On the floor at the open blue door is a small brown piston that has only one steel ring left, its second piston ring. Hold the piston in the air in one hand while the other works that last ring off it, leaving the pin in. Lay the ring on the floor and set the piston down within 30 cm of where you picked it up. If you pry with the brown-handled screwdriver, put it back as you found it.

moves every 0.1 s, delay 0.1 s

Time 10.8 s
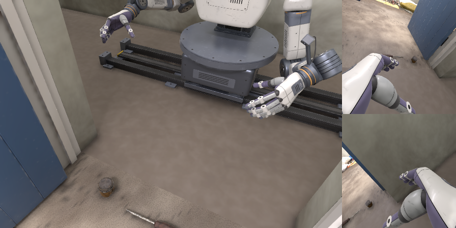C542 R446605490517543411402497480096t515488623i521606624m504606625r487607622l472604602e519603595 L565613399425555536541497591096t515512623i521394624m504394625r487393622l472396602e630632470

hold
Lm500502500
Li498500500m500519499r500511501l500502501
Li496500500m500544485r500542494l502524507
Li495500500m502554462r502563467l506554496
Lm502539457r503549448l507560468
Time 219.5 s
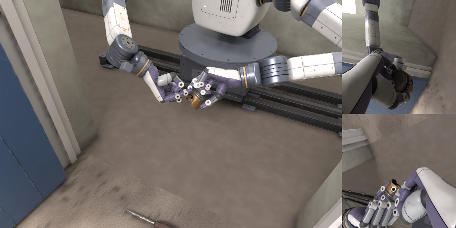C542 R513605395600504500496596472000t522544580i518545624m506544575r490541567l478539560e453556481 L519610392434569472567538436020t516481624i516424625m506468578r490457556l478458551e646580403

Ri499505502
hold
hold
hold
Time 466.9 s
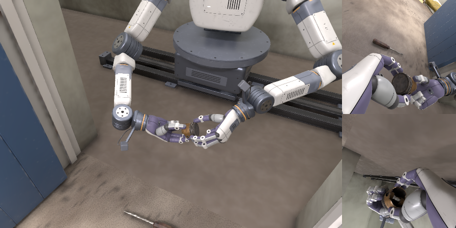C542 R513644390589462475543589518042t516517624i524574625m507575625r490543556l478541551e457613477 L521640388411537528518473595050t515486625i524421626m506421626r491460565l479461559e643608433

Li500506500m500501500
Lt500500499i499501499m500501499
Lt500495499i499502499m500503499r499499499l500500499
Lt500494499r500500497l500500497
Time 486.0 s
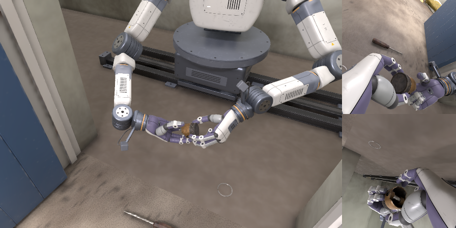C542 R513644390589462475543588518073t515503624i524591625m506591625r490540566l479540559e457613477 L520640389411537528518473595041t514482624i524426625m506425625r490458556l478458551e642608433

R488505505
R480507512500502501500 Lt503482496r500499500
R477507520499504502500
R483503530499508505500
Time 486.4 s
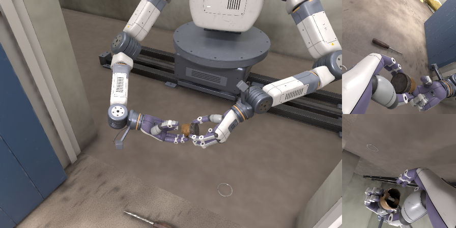C542 R507646394589463473542589517073t515503624i524591625m506591625r490540566l479539560e455613480 L520640388411537528518473595041t515482624i524426625m506425625r490457556l478458551e642608433

R494496537498510507500
R501491544498513508500 L499500500499501499500
R504488548498515509500e465483567 L496502499497502497500
R507487551497515509500e467474564 L493503498495504494500
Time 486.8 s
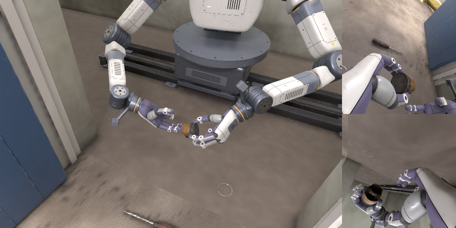C542 R504645409587471460535593508073t515503624i524591625m506591625r490540566l479539560e442613502 L520641388412539528519474595041t515482624i524426625m506425625r490457556l478458551e642608432

R508486550497514509500 L491505498493506492500
R507487546497514508500 L489506497492507489500
R506489539498512507500 L487506498491508488500
R505492530498509505500 L487506497490508488500
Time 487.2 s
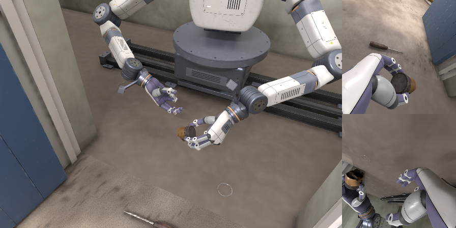C542 R506640428580480443523597499073t515503624i524591625m506591625r490540566l479539560e429600525 L516643388420552531524480595041t515482624i524426625m506425625r490457556l478458551e637605428

R503493522498507504500 L487507497490508488500
R502495515499504502500 L487507497490508488500
L487506498491508488500
R501500502500500500500 L487507497491508488500
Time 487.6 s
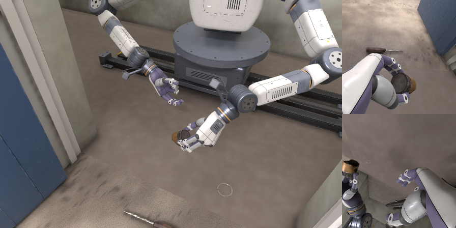C542 R507638436576483437518598495073t515503624i524591625m506591625r490540566l479539560e425591532 L511647386435569531532489594041t515482624i524426625m506425625r490457556l478458551e629601422

L486507498491508488500
L486507498490508488500
L486506498490508488500
L487507498490508488500
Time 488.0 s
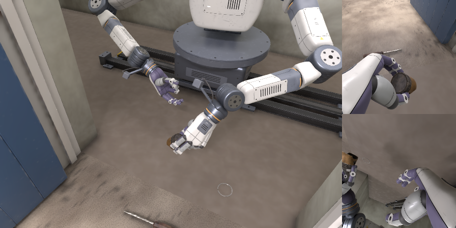C542 R507638436576483437518598495073t515503624i524591625m506591625r490540566l479539560e425591532 L506651385451583527542495591041t515482624i524426625m506425625r490457556l478458551e620597418

L486507498490508488500
L486508498491508488500
L486507498491508488500
L487507498490508488500
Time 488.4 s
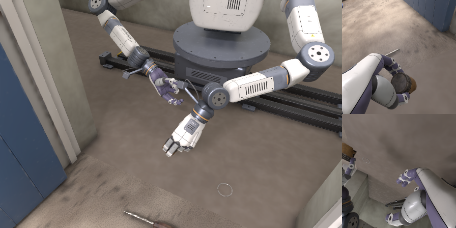C542 R507638436576483437518598495073t515503624i524591625m506591625r490540566l479539560e425591532 L501654384470593521552498586041t516482624i524426625m506425625r490457556l478458551e609593415

L486508499490508489500
L486508499490508489500t501482497
L486508499490508488500
L487511499491507488500
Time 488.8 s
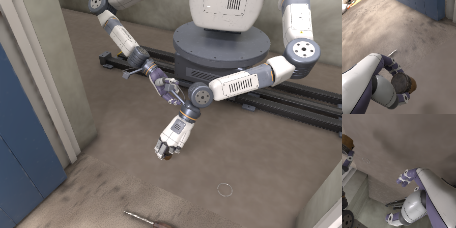C542 R507638436576483437518598495073t515503624i524591625m506591625r490540566l479539560e425591532 L496658383487599510561500579041t515482624i524426625m506425625r490457556l478458551e598590415

L489519499493506490500
L493525499495505494500
L497526500497503497500
L499523500
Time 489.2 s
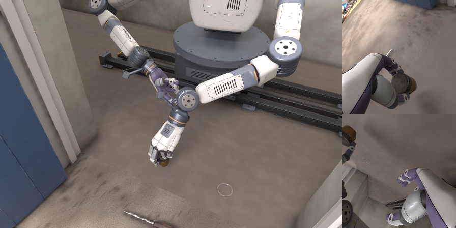C542 R507638436576483437518598495073t515503624i524591625m506591625r490540566l479539560e425591532 L492666382500600501568499574041t515482624i524426625m506426625r490457556l478458551e587590417

L500518500
L500512501
L500505500
hold
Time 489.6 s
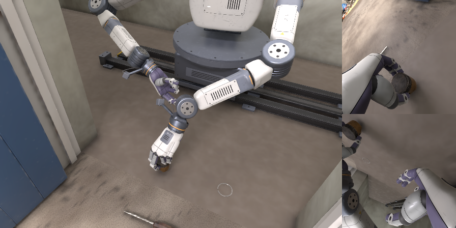C542 R507638436576483437518598495073t515503624i524591625m506591625r490540566l479539560e425591532 L492673383501600501568499573041t515482624i524426625m506426625r490457556l478458551e584594420

hold
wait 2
L500501500500499500500t500481496i499509498
L499502500
L499503500
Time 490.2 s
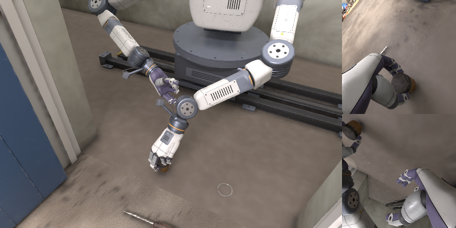C542 R507638436576483437518598495073t515503624i524591625m506591625r490540566l479539560e425591532 L492673382500600501567499574041t515482624i524426625m506426625r490457556l478458551e584594420

L500502500
L500503500
L500503500
L500503500
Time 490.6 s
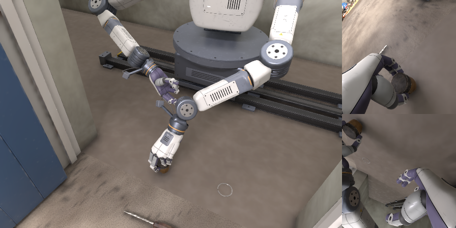C542 R507638436576483437518598495073t515503624i524591625m506591625r490540566l479539560e425591532 L492675382500600501567499574041t514482624i524426625m506425625r490457556l478458551e583595421

L500503500
L500503500
L500503500e500506503
L500502500e501508504
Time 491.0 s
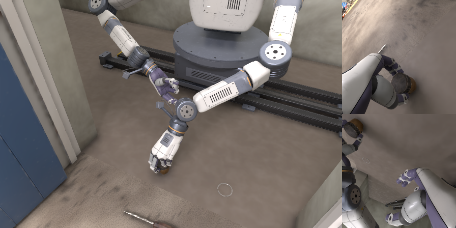C542 R507638436576483437518598495073t515503624i524591625m506591625r490540566l479539560e425591532 L492676382501600501567499574041t514482624i524426625m506425625r490457556l478458551e583595422

L500503500t503481496e501507504
L500504500
L500500500
hold
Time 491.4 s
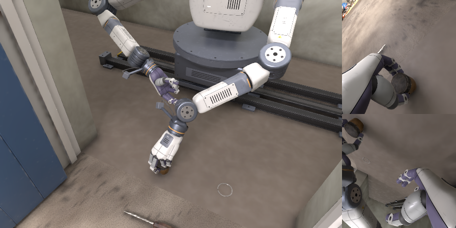C542 R507638436576483437518598495073t515503624i524591625m506591625r490540566l479539560e425591532 L492676382500600500567500574041t515483624i524427625m506426625r490457556l478458551e583598423

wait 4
Lt501484497i499507499m500507498
Lt500494500i500503500m500503500
Lt500501500i500499500m500499500
Lt500503500i500497500m500497500
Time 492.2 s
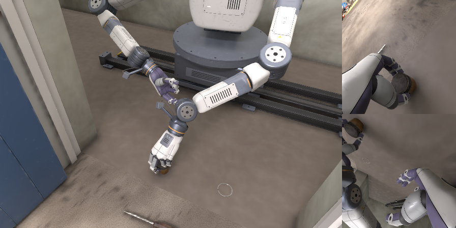C542 R507638436576483437518598495073t515503624i524591625m506591625r490540566l479539560e425591532 L492676382500600500567500574043t515483624i524426625m506425625r490457556l478458551e583598423

Lt500504500i500495500m500495500
Lt500514500i500485500m500484500r500500503l500500502
Lt500512500m500487500r500501504l501502505
Lr500502507l501503506
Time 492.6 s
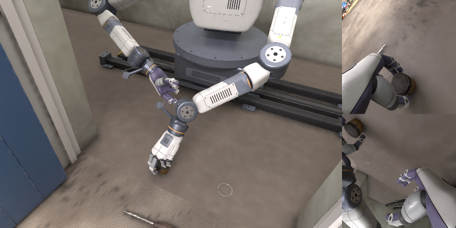C542 R507638436576483437518598495073t515503624i524591625m506591625r490540566l479539560e425591532 L492676382500600500567499574064t515493625i524415625m506414625r490457558l478458552e583598423

Lt500502500r500501504l500501503
Lr500500503l500500502
Lr500500502l500500502
Lr500500502
hold
Lr500501501l501500501
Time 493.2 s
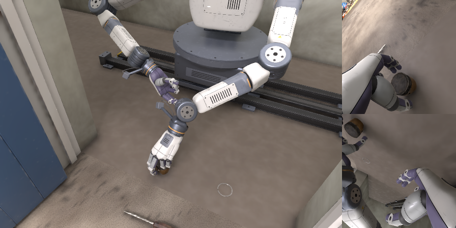C542 R507638436576483437518598495073t515503624i524591625m506591625r490540566l479539560e425591532 L492676382500600500567499574073t515497625i524410625m506410625r490459565l478460559e583598423

hold
Lr500501501
Ll500501501
L500495500
L500489500
L501478500
L502470500500500501500
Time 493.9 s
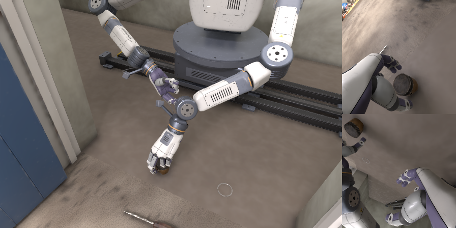C542 R507638436576483437518598495073t515503624i524591625m506591625r490540566l479539560e425591532 L492673382500600500567499574073t515497625i524410625m506410625r490460566l478461560e584597422

L512462498499499503500
L524459498499499506500
L536460497498499510500
L543466497498500512500
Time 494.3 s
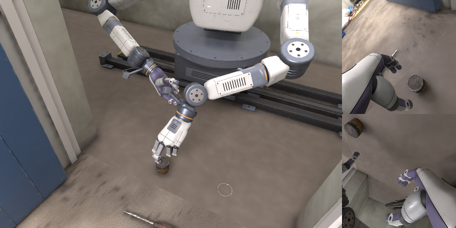C542 R507638436576483437518598495073t515503624i524591625m506591625r490540566l479539560e425591532 L499657382494600498566505575073t515497625i524410625m506410625r490460566l478461560e595591416

L545470496499499512500
L544472496499499512500
L537477497499499511500
L531481498499500509500
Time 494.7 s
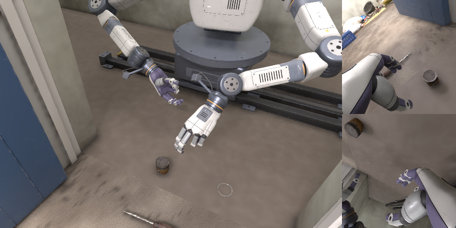C542 R507638436576483437518598495073t515503624i524591625m506591625r490540566l479539560e425591532 L516645380477597495563519575073t515497625i524410625m506410625r490460566l478461560e621588414

L523486499499500506500
L517490499499500504500
L509494499500500503500
hold
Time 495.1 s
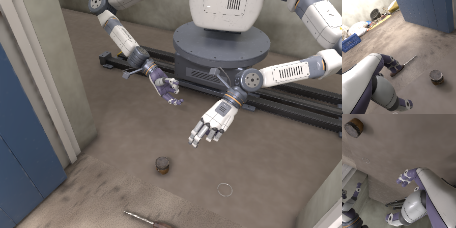C542 R507638436576483437518598495073t515503624i524591625m506591625r490540566l479539560e425591532 L525639380469595493561525575073t515497625i524410625m506410625r490460566l478461560e635587416

hold
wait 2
L501500500
hold
hold
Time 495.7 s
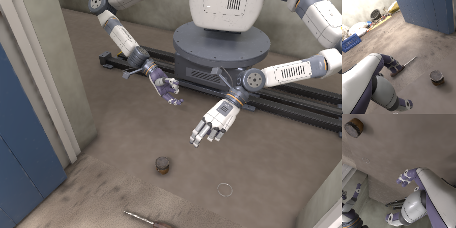C542 R507638436576483437518598495073t515503624i524591625m506591625r490540566l479539560e425591532 L525639380468595494561525575073t515497625i524410625m506410625r490460566l478461560e636587417

hold
hold
hold
hold
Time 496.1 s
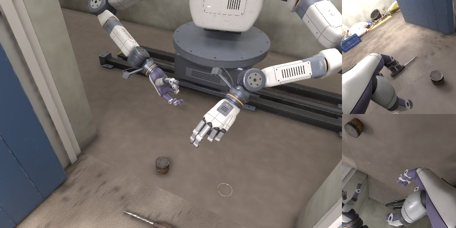C542 R507638436576483437518598495073t515503624i524591625m506591625r490540566l479539560e425591532 L525639380468595494561525575073t515497625i524410625m506410625r490460566l478461560e636587417

hold
hold
hold
hold
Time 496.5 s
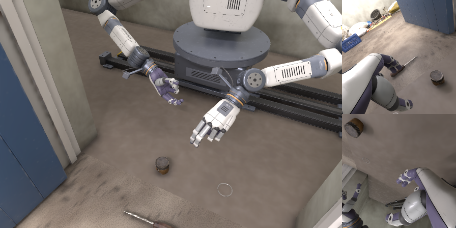C542 R507638436576483437518598495073t515503624i524591625m506591625r490540566l479539560e425591532 L525639380468595494561525575073t515497625i524410625m506410625r490460566l478461560e636587417

done
